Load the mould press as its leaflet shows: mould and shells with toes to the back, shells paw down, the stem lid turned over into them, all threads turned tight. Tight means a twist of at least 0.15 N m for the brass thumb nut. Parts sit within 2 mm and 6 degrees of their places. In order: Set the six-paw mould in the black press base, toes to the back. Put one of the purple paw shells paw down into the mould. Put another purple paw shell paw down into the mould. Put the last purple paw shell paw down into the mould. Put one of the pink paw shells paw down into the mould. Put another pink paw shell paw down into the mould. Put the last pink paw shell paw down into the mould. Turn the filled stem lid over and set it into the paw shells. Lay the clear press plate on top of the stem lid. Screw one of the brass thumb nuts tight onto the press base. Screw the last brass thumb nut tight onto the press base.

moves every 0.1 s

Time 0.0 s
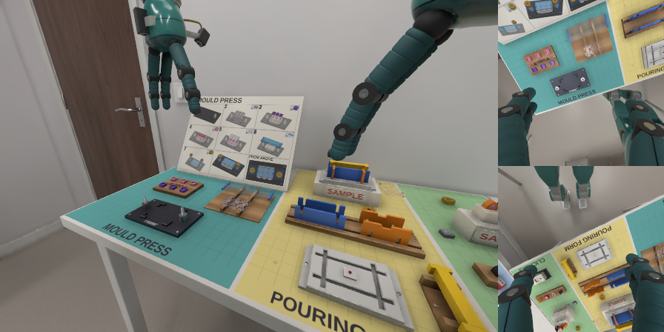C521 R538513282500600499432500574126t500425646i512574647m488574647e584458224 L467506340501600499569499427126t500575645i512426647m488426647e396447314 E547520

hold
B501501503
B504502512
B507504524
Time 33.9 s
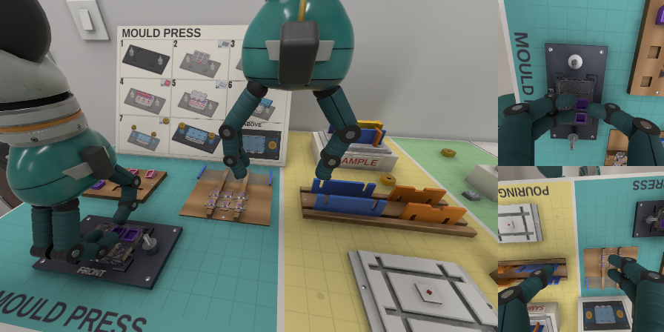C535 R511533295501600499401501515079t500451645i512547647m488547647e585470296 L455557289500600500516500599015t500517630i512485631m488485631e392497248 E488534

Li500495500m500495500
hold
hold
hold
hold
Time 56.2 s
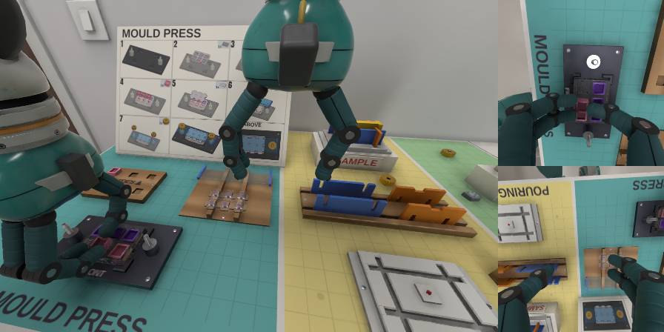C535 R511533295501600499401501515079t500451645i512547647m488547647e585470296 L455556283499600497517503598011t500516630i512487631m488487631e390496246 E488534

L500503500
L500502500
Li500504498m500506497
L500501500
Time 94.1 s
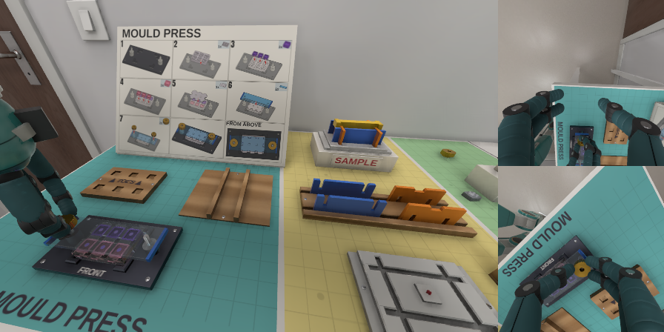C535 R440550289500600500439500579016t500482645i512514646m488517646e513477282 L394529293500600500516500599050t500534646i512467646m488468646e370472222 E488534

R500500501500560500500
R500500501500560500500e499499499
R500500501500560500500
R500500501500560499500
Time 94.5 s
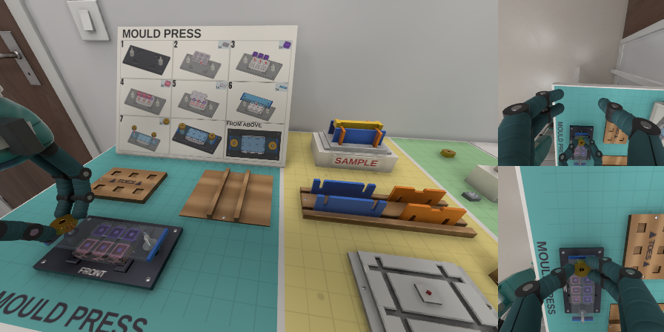C535 R440550289500600500523500597016t500482645i512514646m488517646e513478281 L394529293500600500516500599050t500534646i512467646m488468646e370472222 E488534

R500500501500561500500e499500500
R501500501500560500500
R501500501500560500500
R501500501500556500500e500500501
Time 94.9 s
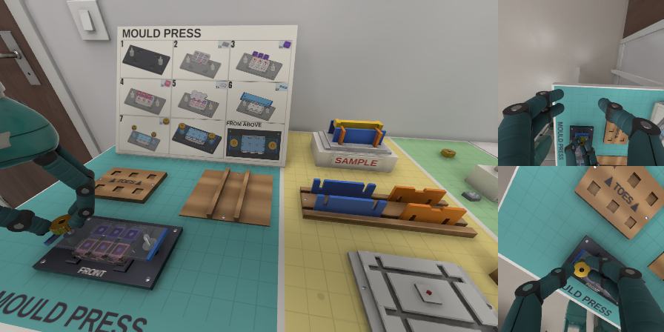C535 R440550289500600500590500544016t500482645i512514646m488517646e513478281 L394529293500600500516500599050t500534646i512467646m488468646e370472222 E488534

R501500501500536500500
hold
hold
hold
R501500500500500500500t500506498i500497499m500495498
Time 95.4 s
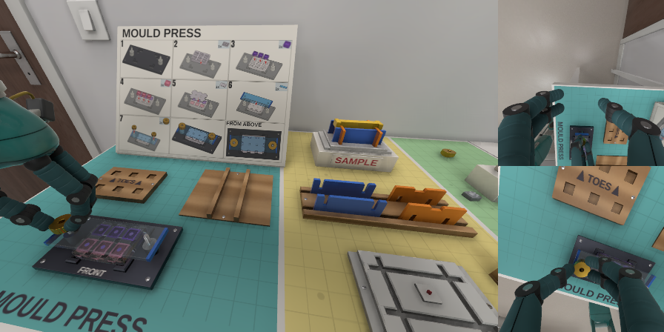C535 R440550290500600500597500524016t500482645i512514646m488517646e513478282 L394529293500600500516500599050t500534646i512467646m488468646e370472222 E488534

R501500500500497500500t500501500i500500501m500499500
R500501499500476500500t500499500i500502500m500502500
R500502498500453500500t500498500i500503500m500503500
R501502498500442500500t500498500i500503500m500503500e500499500
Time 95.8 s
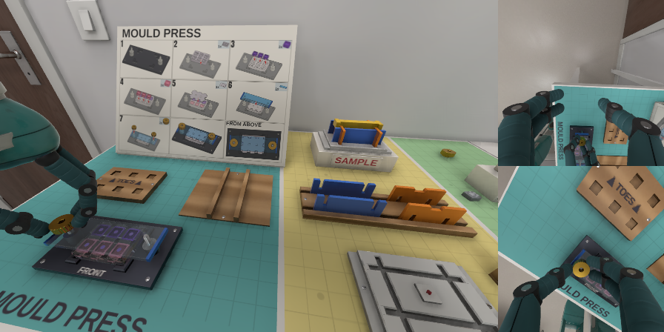C535 R440550289500600500577500564021t500479646i512517646m488519646e513478282 L394529293500600500516500599050t500534646i512467646m488468646e370472222 E488534

R501501498500440500500i500502500
R500499499500439500500m500501500
R500500499500440500500
R501500500500440500500e500498501
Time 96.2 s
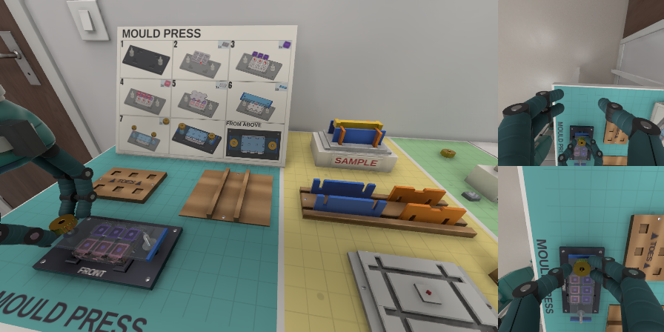C535 R441550289501600500498500600024t500478646i512519646m488520646e513478282 L394529293500600500516500599050t500534646i512467646m488468646e370472222 E488534

R501500501500440500500
R501500501500440500500i500499499
R501500500499441500500
R500500500500440500500e500498501
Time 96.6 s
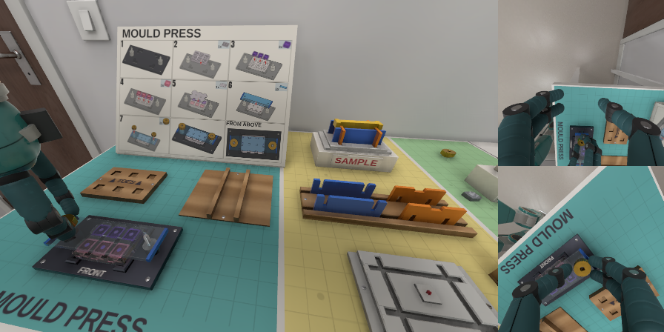C535 R441550289501600499421501561024t500478646i512519646m488520646e514478282 L394529293500600500516500599050t500534646i512467646m488468646e370472222 E488534

R500500501500440500500
R500500501500440500500
R500499501500441500500e500498500
R500500501500440500500
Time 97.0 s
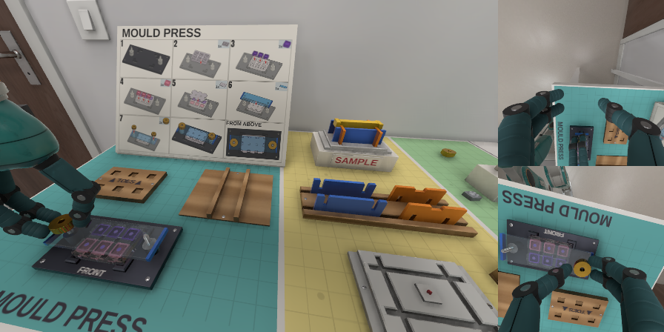C535 R441550289501600500403501477024t500478646i512518646m488520646e513477282 L394528293500600500516500599050t500534646i512467646m488468646e370472222 E488534

R500500501500440500500
R500500501500440500500i500499500
R500500501500440500500e499498500
R500500501500440500500
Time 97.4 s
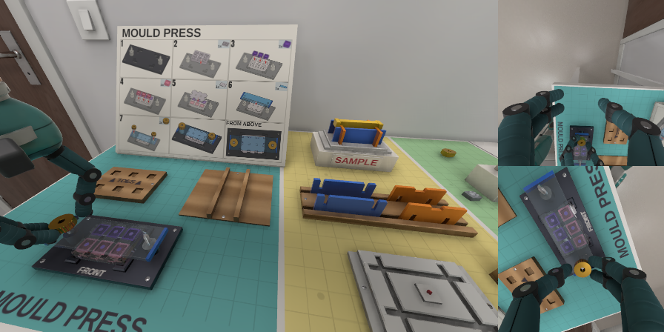C535 R441550290501600500457500410024t500478646i512518646m488520646e513477282 L394528293500600500516500599050t500534646i512467646m488468646e370472222 E488534

R499500500500440500500
R499500500500440500500e499499499
R499500500500440500500
R499500500500440500500i500502500
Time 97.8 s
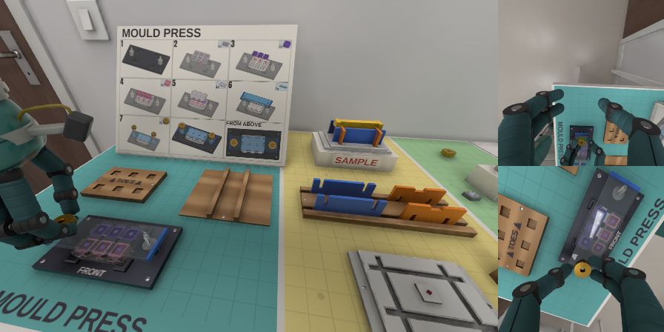C535 R440550290501600500544500410024t500478646i512518646m488520646e513477282 L394528293500600500516500599050t500534646i512467646m488468646e370472222 E488534

R499500499499440500500t500505500i500498501m500497501
R499500499500441500500i500497501m500496501e499498500
R499500499500444501500m500495500
R500500499500464500500t500503499i500499499m500498499
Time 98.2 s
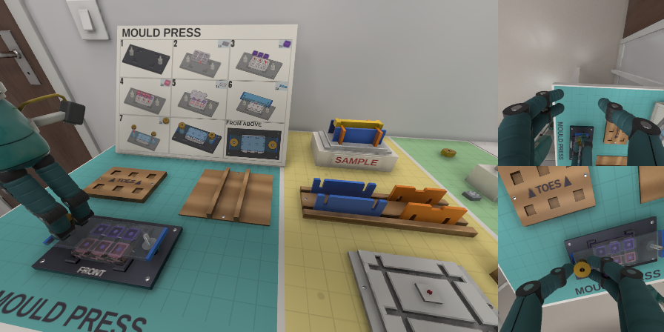C535 R440550289500600500596499471019t500481646i512517647m488517647e513477282 L394528293500600500516500599050t500534646i512467646m488468646e370472222 E488534

R500500500500491500500t500508497i500495498m500496498
R500500500500523500500t500512495i500492497m500494497
R501500500500547500500t500512495i500492497m500493497e501498500
R501500500500558500500m500492497
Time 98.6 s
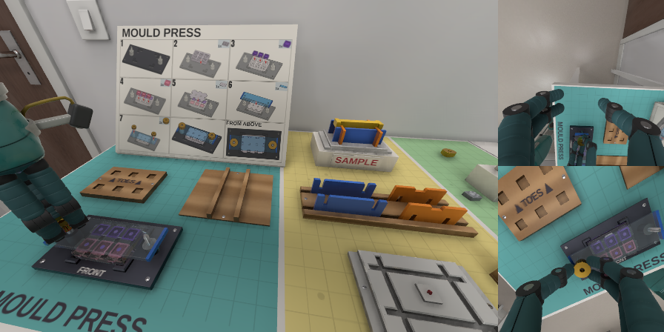C535 R440550290501600500576499434017t500483645i512516646m488517646e513477282 L394528293500600500516500599050t500534646i512467646m488468646e370472222 E488534

R501499500500560500500t500513495i500491497m500491497
R501499500500560500500
R501499500500560500500e500498501
R501500500500560500500
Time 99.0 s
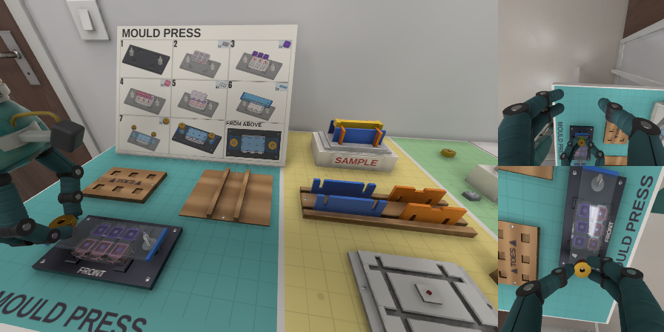C535 R441550290500600500496500400016t500483645i512516646m488517646e513478282 L394529293500600500516500599050t500534646i512467646m488468646e370472222 E488534

R501499500500560500500
R501499500500560500500e500499501
R501500500500560500500
R500499500500561500500
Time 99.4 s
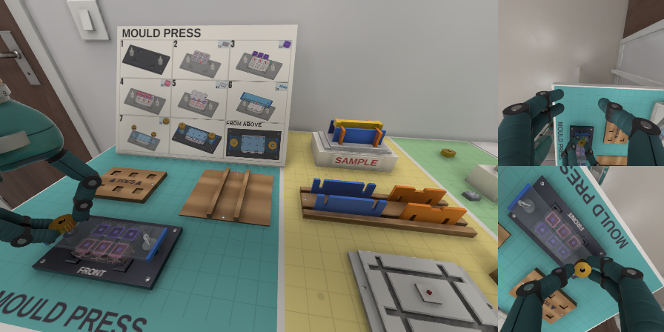C535 R441550289500600500420500440016t500483645i512516646m488517646e514477282 L394529293500600500516500599050t500534646i512467646m488468646e370472222 E488534

R500499500500561500500e500499500
R500500500500560500500
R500500500500560500500
R500499500500560500500e500499500
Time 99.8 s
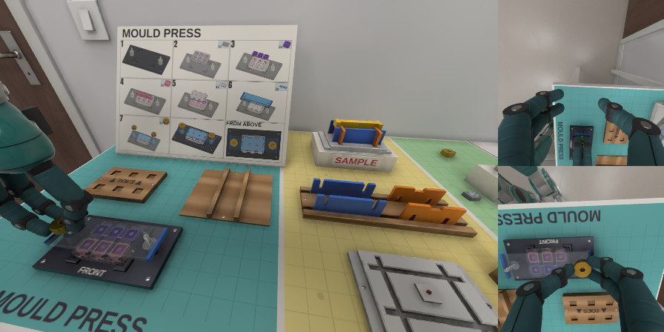C535 R441550289501600500403501525016t500483645i512516646m488517646e514478282 L394528293500600500516500599050t500534646i512467646m488468646e370472222 E488534

R500499500500560500500
R500500500500560500500
R500500500500560500500e499499500
R500499501500561500500
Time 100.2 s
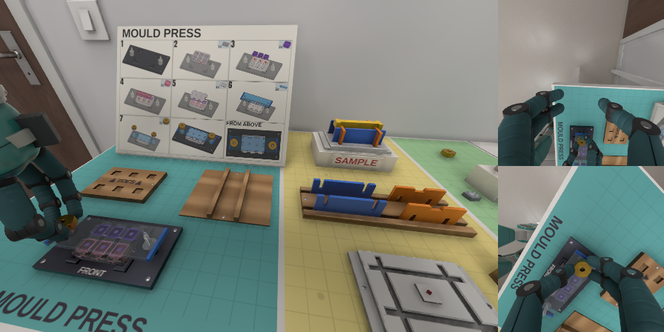C535 R441550289500600500459500591016t500483645i512516646m488517646e513478282 L394529293500600500516500599050t500534646i512467646m488468646e370472222 E488534

R500499501500560500500
R500500501500560500500e499500499
R500500501500560500500
R500499501500560500500
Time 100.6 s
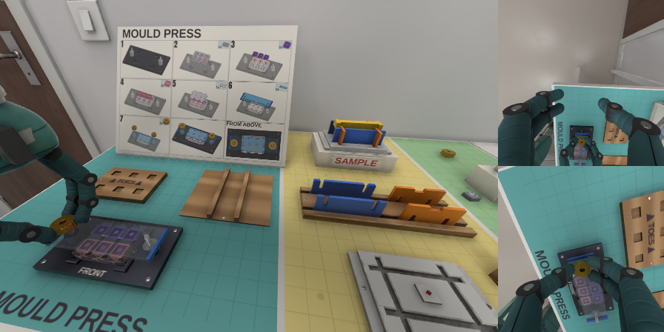C535 R440551289500600500545500589016t500483645i512516646m488517646e513478281 L394529293500600500516500599050t500534646i512467646m488468646e370472222 E488534

R500500501499561500500e499500500
R500500501500561499500
R501499501500556499500
R501500500500535500500
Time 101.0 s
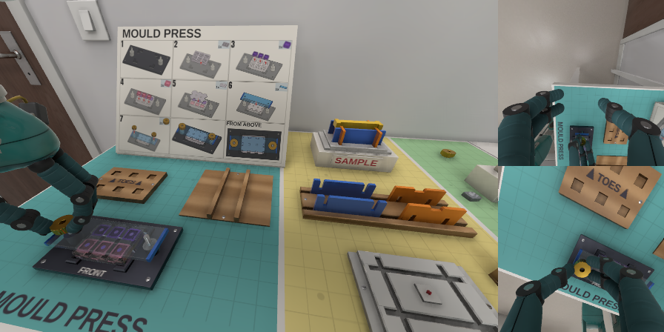C535 R440551289500600500596500527016t500483645i512516646m488517646e513478281 L394529293500600500516500599050t500534646i512467646m488468646e370472222 E488534

R501500500500513500500
hold
hold
Rt500507498i500496499m500496499
R501499500500496500500t500499500i500499500m500499500
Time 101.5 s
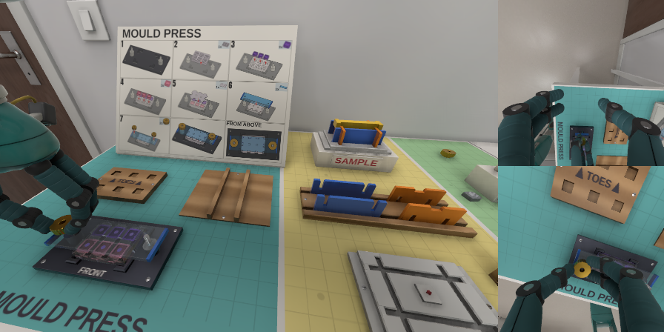C535 R440551289500600500597500522017t500483645i512516646m488517646e513479281 L394529293500600500516500599050t500534646i512467646m488468646e370472222 E488534

R501499500500475500500t500499500i500502500m500502500
R501500499500452500500t500498500i500503500m500503500e500497501
R500500499500442500500t500498500i500504500m500504500
R501500499500440500500
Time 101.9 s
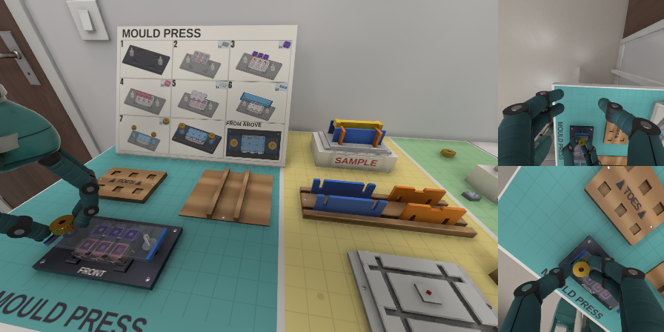C535 R440550289501600500569500572023t500479646i512519647m488520646e513478281 L394529293500600500516500599050t500534646i512467646m488468646e370472222 E488534

R501500499500440500500t500499499m500501500
R501500500500440500500e501498501
R500500500500440500500i500501500
R500500500500440500500t500499500
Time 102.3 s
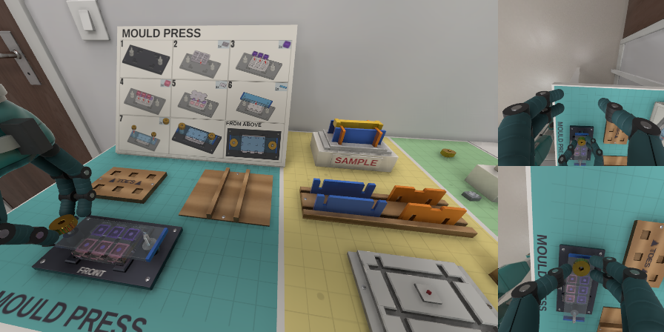C535 R441550289501600500487500599025t500478645i512520647m488521646e513478282 L394529293500600500516500599050t500534646i512467646m488468646e370472222 E488534

R501500500499440500500m500501500e501499501
R501500501500440500500
R500500501500440501500
R500500501500440500500
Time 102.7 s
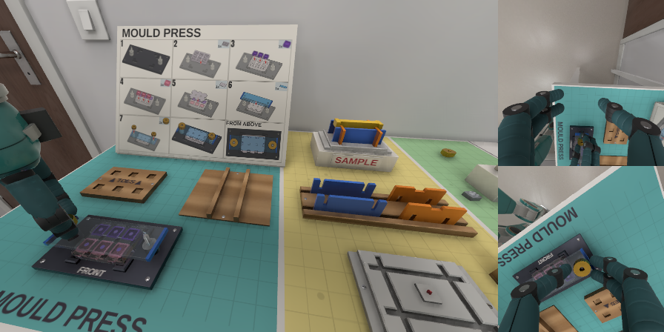C535 R441550289500600500414500552027t500478645i512521647m488522646e514478282 L394528293500600500516500599050t500534646i512467646m488468646e370472222 E488534

R501500501500440500500e499497500
R500500500500440500500
R500499501500440500500
R500500501500440500500
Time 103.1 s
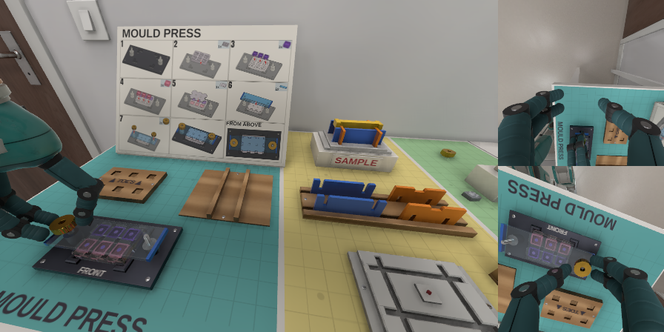C535 R441550289501600500406501466027t500478645i512521647m488522646e514478282 L394529293500600500516500599050t500534646i512467646m488468646e370472222 E488534

R499500501500440500500e499498500
R499500500500440500500
R499500500500440500500
R499500500500440500500
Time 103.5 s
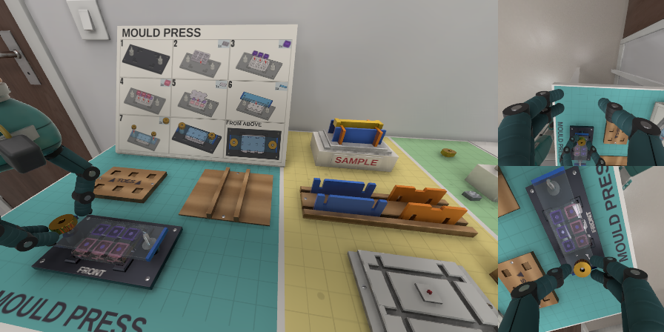C535 R441550290501600500467500405027t500478645i512521647m488522646e513477282 L394528293500600500516500599050t500534646i512467646m488468646e370472222 E488534

R499500500500440500500e499498499
R499500500500440500500
R499499500500440500500
R499500499500440500500t500504500i500496500m500496500
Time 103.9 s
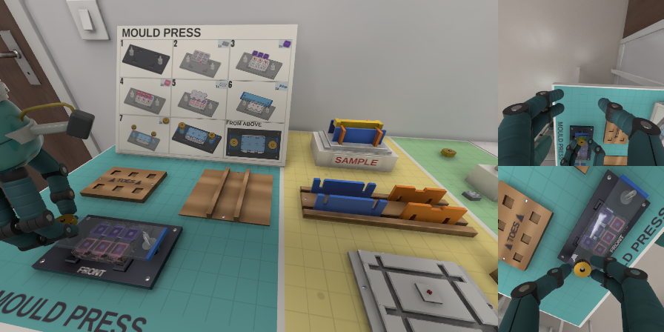C535 R440550290501600500553499415027t500478645i512521647m488522646e513477282 L394528293500600500516500599050t500534646i512467646m488468646e370472222 E488534

R500500499500440501500i500495500e500498500
R500500499500444500500t500504500i500495500m500495500
R500500500500464500500t500501500i500499500m500501500
R500501499500490500500t500504499i500498499m500498499
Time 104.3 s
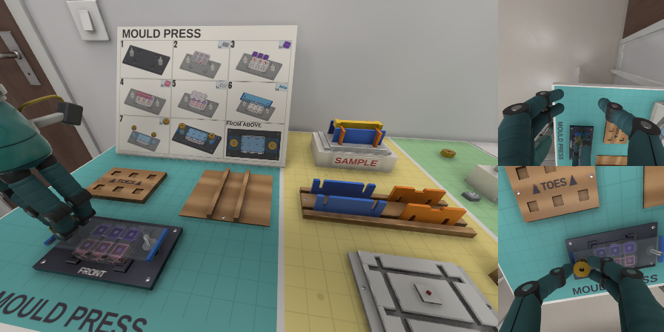C535 R440551289501600500597499474020t500480646i512517647m488518647e513478281 L394529293500600500516500599050t500534646i512467646m488468646e370472222 E488534

R500500501500523500500t500509497i500494498m500494498
R500500501500548500500t500513495i500491497m500491497
R501500500500558500500t500511495e500498501
R501500500500560500500t500512496i500490497m500490497
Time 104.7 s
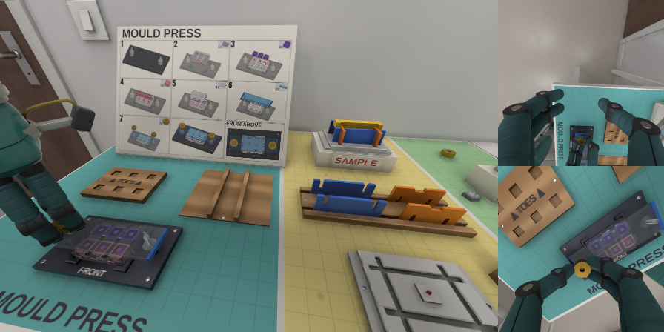C535 R440551290501600500568500427017t500482645i512516646m488517646e513478281 L394529293500600500516500599050t500534646i512467646m488468646e370472222 E488534

R501500500500560500500
R501500500500560500500
R501500500500560500500m500491497e500498501
R501500500500560500500
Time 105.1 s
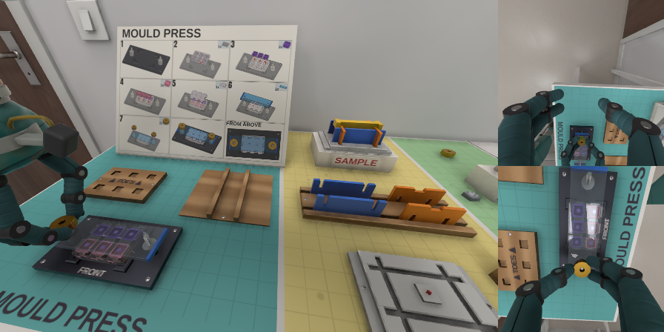C535 R441551290500600500485500401016t500482645i512515646m488517646e513478282 L394529293500600500516500599050t500534646i512467646m488468646e370472222 E488534

R501500500500560500500
R501500500500560500500
R501500500500560500500e500498500
R500500500499560500500
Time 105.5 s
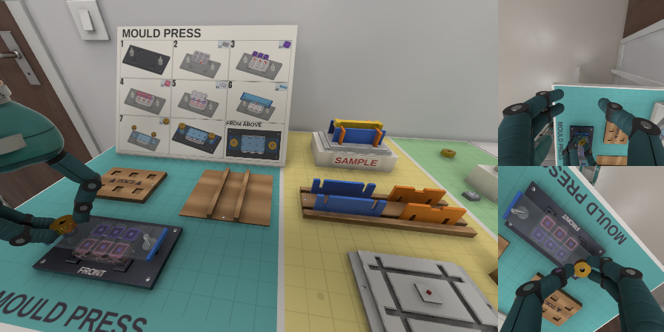C535 R441551289500600500414500449016t500483645i512516647m488517646e514478282 L394529293500600500516500599050t500534646i512467646m488468646e370472222 E488534

R500500500499561500500
R500500500500560500500e500500501
R500500500500560499500
R500500500500560499500
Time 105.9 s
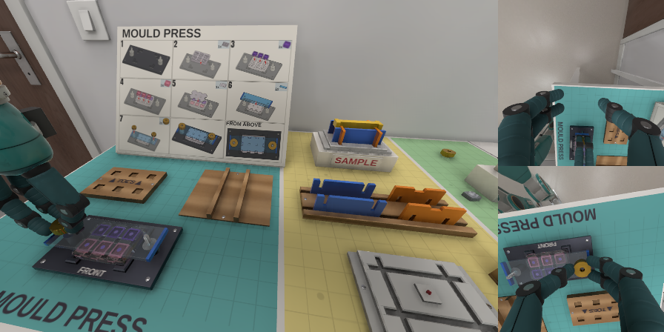C535 R441551289501600499406501535016t500483645i512516647m488517646e513478282 L394529293500600500516500599050t500534646i512467646m488468646e370472222 E488534

R500500500500560500500e500499500
R500500500500560500500
R500500500500560500500
R500500500500560500500
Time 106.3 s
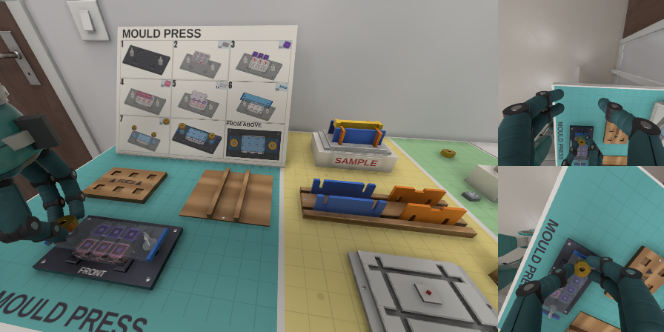C535 R441551289500600500468501595016t500483645i512516647m488517646e513478282 L394529293500600500516500599050t500534646i512467646m488468646e370472222 E488534

R500500500500561500500e499499500
R500500501500560499500
R500500501500560499500
R500500501500560500500e499500501
